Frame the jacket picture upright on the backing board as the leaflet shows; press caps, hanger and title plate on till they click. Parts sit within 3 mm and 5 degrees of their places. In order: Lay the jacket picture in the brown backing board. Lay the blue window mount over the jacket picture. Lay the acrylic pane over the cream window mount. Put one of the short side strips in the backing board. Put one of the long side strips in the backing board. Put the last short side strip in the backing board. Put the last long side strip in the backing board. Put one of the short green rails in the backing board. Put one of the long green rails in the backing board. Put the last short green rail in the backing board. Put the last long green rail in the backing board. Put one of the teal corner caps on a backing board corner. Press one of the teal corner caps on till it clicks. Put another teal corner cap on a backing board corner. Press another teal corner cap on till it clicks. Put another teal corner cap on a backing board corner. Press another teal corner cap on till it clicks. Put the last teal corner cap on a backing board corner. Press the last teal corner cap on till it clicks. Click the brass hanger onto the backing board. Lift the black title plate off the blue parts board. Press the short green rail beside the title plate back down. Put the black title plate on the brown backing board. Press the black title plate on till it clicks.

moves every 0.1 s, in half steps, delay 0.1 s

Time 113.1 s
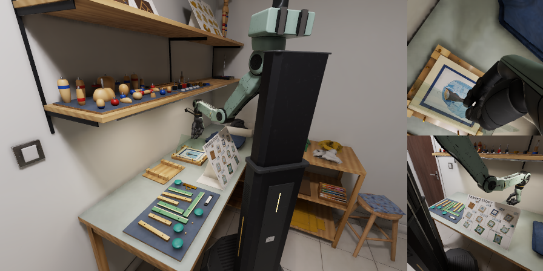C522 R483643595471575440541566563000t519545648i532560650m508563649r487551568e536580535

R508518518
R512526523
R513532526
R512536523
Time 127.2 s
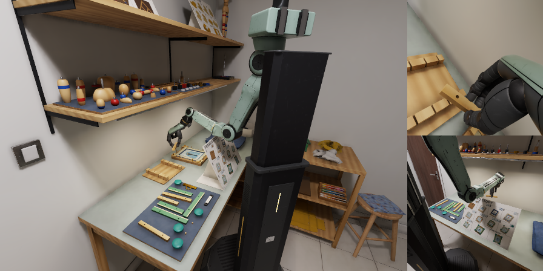C522 R451644561502600498400502504014t520539649i530573650m509572651r487552567e543596505

R503528610502530501500
R504534601503528502500
R503538590503526502500
R504540576503524502500
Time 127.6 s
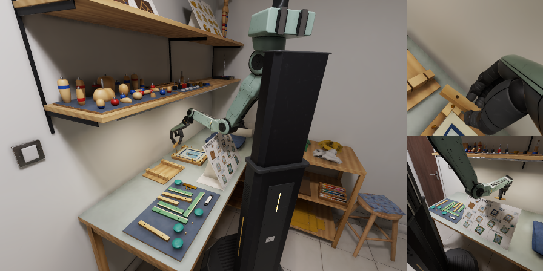C522 R452650584501600498403502525014t520539649i530573650m508571650r487552567e538591516

R505542563504520500500
R504540553504516500500
R500538539503512502500
R501534526503508502500
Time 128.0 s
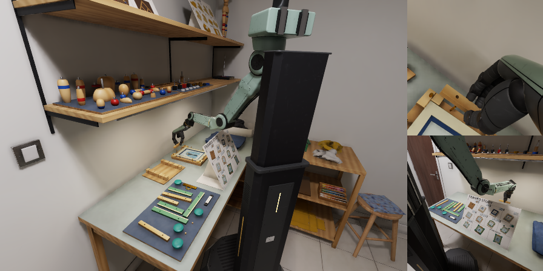C522 R452659598500600498408501538014t520539649i530573650m508571650r487552567e535586525

R501530514
R500522507502502501500
R501512503
R500504500
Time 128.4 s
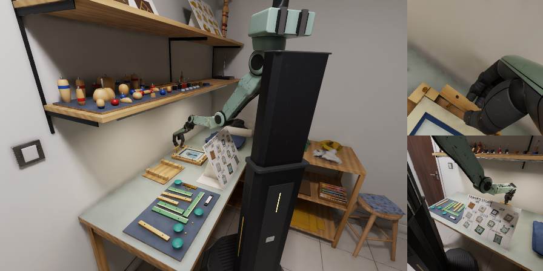C522 R453665601500600499409500541014t520539649i530573650m508571650r487552567e533583528

hold
hold
hold
R499502502501498498500
R498506503499494497500
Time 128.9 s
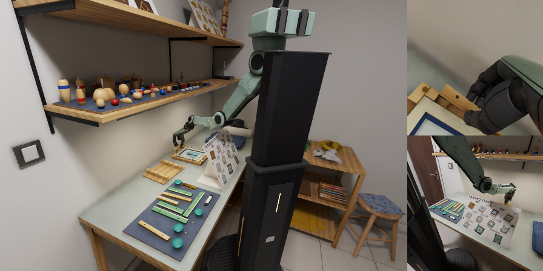C522 R452665601500600500409500541014t520539649i530573650m508571650r487552567e533583528

R498508503497492498500
R498506503497494501500
R500506500
R500506500
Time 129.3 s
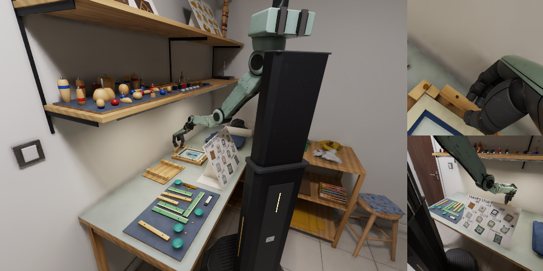C522 R452667601500600498407501537014t520539649i530573650m508571650r487552567e531580531

R501508498
R500508500
R500510500
R500510500
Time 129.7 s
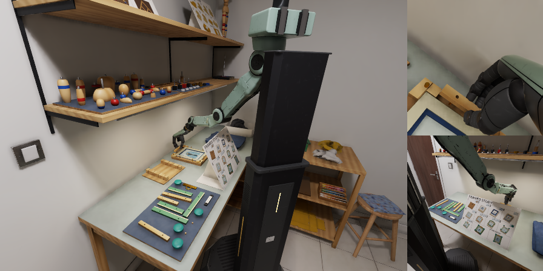C522 R452669601500600498407501537014t520539649i530573650m508571650r487552567e530579532

R500508500
R500508500
R500506500
R500504500
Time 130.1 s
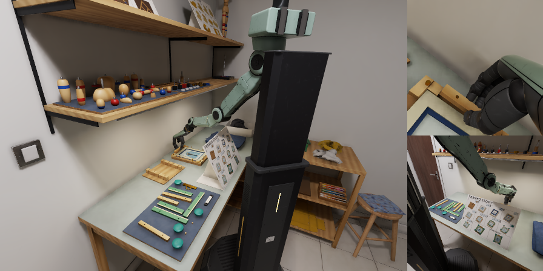C522 R452671601500600498407501537014t520539649i530573650m508571650r487552567e530578533

hold
hold
R500504500t499505499i500497499m500498499
Rt500501500i500499500m500499500
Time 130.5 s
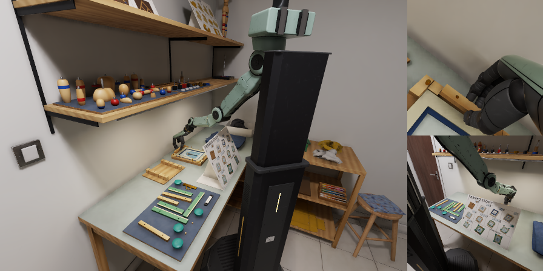C522 R452671601500600498407501537014t520538649i530572650m508571650r487552567e529578534

R500502500t500499500i500501500m500501500
hold
Ri500501500m500501500
Rt500499500i500502500m500501500
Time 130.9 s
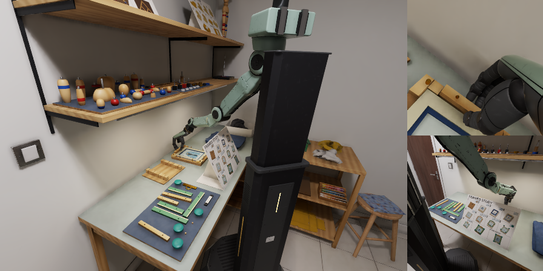C522 R452672601500600498407501537017t520537649i530574650m508573650r487552567e529577534

R500496500t500496500i500504500m500504500
R500490500
R500482500t500498500i500503500m500504500r500499503
R501474498r500499506
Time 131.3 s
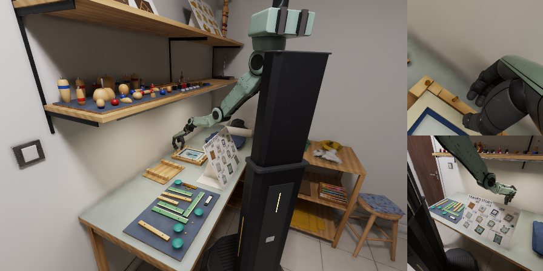C522 R452670601500600498407501537025t520533649i530577650m508576650r487552567e529578533

R504460498500504500500t500501500r500499506
R508452493499508497500r500499507
R514448487499514497500r500499506
R519450483499520497500r500498505
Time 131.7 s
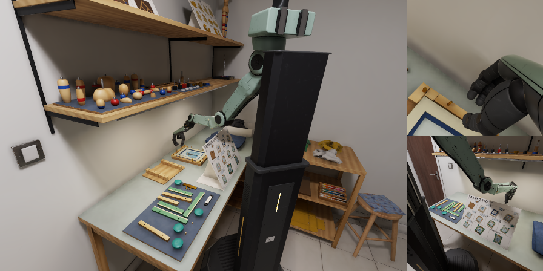C522 R453661600501600498409502541025t520534649i530578650m508578650r487550576e533583528

R524452479497526498500
R529454473497534498500
R535456467498538496500
R538458462498542496500
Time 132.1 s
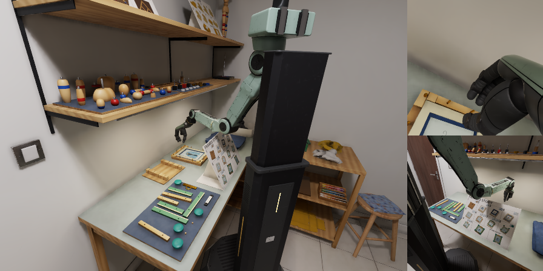C522 R459650595502600497420503560025t520534649i530578650m508578650r487548579e540591518

R546464453500550500500
R554472443502556501500
R558480439503560499500
R558488436501562498500
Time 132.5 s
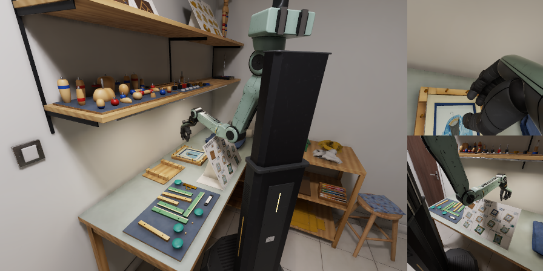C522 R470643584499600497450502586025t520534649i530579650m508578650r487548579e548598503

R557496434501562498500
R560502433502566497500
R560506433502566497500
R555508437499562497500
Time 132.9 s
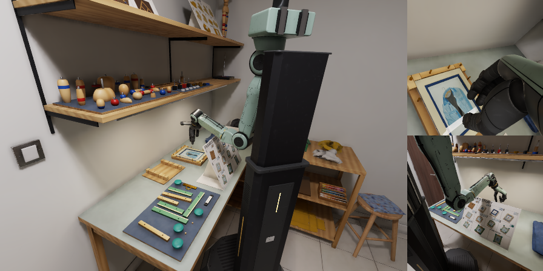C522 R484642570498600500497500600025t520534649i530579650m508578650r487548579e557602490

R548512445499556497500
R540512454499546497500
R534510462498538496500
R523508472498528496500
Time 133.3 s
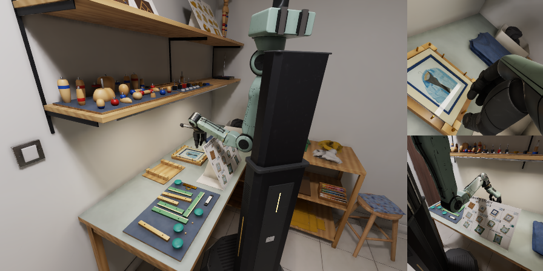C522 R494643558498600501535499594025t520534649i530579650m508578650r487548579e561603485

R516508480498520499500
R509506489498510499500
hold
hold
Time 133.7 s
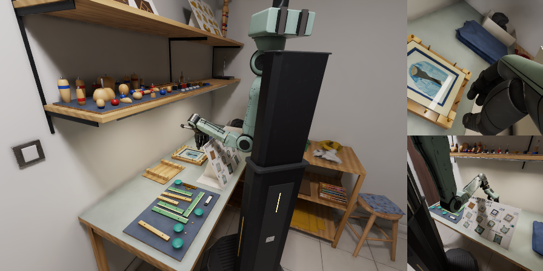C522 R497644555499600501547499588025t520534649i530579650m508578650r487548579e562603485

hold
B499500503
B498500509
B496500518
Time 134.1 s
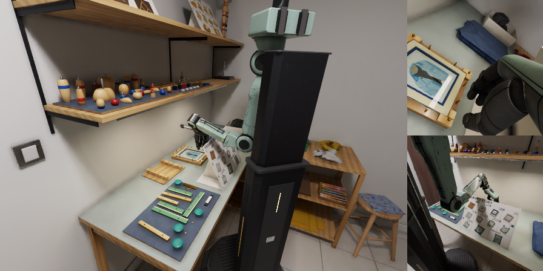C522 R497645554500600500546500589025t520534649i530579650m508578650r487548579e561603485

B494500527
B492500535
B490500542
R498500499 B488499548
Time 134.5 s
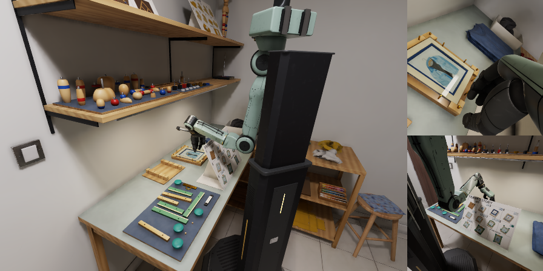C522 R489645544500600500538500593025t520534649i530579650m508578650r487548579e560603481

B487499554
R500498497 B487499558
B486499561
R500500500 B485499563
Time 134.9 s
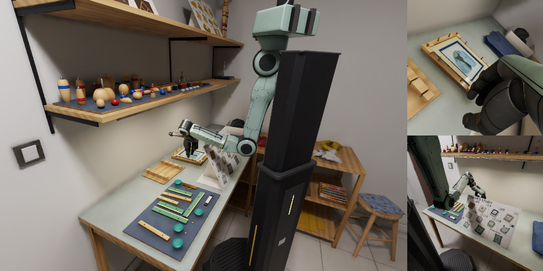C522 R478644522500600500522500598025t520534649i530579650m508578650r487548579e559603473

B484499564
B485499564
B485499562
B486499559
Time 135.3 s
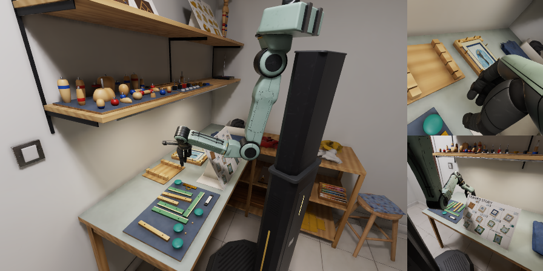C522 R471644495500600500502500600025t520534649i530579650m508578650r487548579e559603463

B487499555
B488499550
B490499543
B492499536
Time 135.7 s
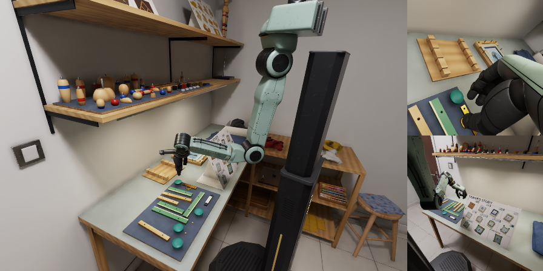C522 R468644472499600500485500599025t520534649i530579650m508578650r487548579e561603455

B493500529
R499500503 B495500521
B498500512
R501500504
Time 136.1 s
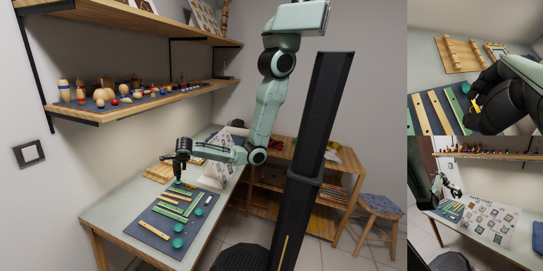C522 R469644461499600500478499597025t520534649i530579650m508578650r487548579e563603451

hold
hold
R500500500
hold
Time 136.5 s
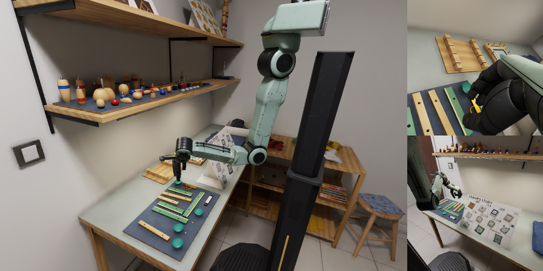C522 R469644461499600500477500597025t520534649i530579650m508578650r487548579e563603451

hold
R498510501500508500500
R494522502500516500500
R492532503500524500500
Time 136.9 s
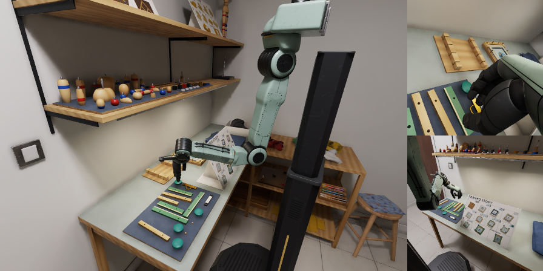C522 R468646461499600500481500598025t520534649i530579650m508578650r487548579e562602450

R490540501500532500500
R488550502500540500500
R484556503500542500500
R487556505499540498500
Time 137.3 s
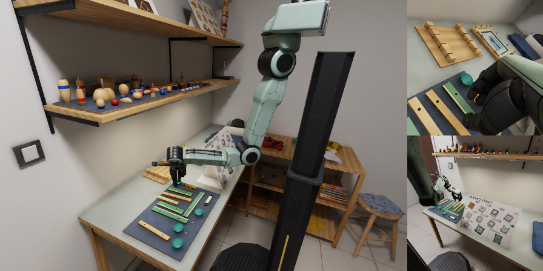C522 R466656462499600500508500600025t520534649i530579650m508578650r487548579e554601449

R489550504499534498500
R492542501500524500500
R496536501500516500500
R498528501498508501500
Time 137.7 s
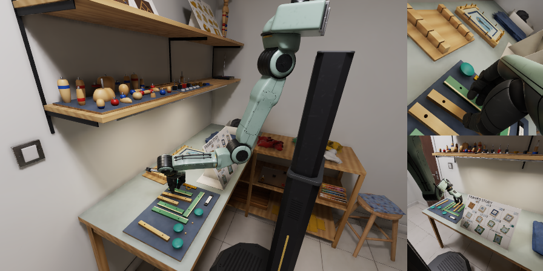C522 R464667462500600501531499595025t520534649i530579650m508578650r487548579e543598447

R500518500498504501500
R500510500
hold
hold
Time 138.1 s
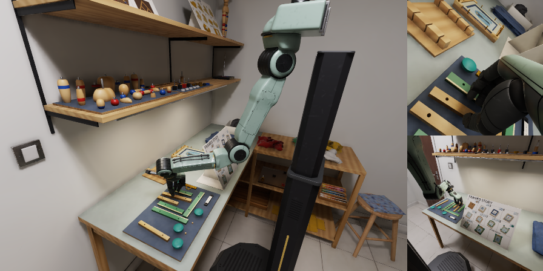C522 R464671462500600500534500594025t520534649i530579650m508578650r487548579e541598447

hold
R501514502
R501528502
R500528500
R500522500
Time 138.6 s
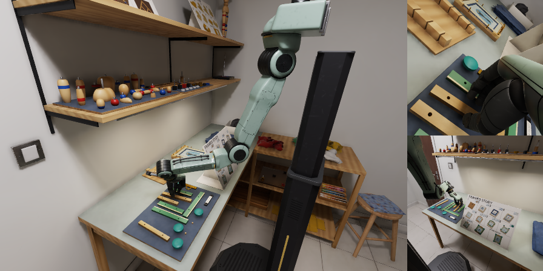C522 R464674463500600500533500594025t520534649i530579650m508578650r487548579e540598447

R500514500
R500508500
hold
hold
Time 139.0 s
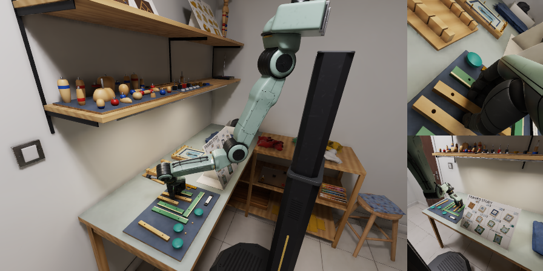C522 R464677463500600500533500594025t520534649i530579650m508578650r487548579e539597447

hold
R502502499t500504500i500496500m500497500
R502504499t500506500i500494500m500495500
Ri500494500m500495500
Rt500506500i500494500m500495500
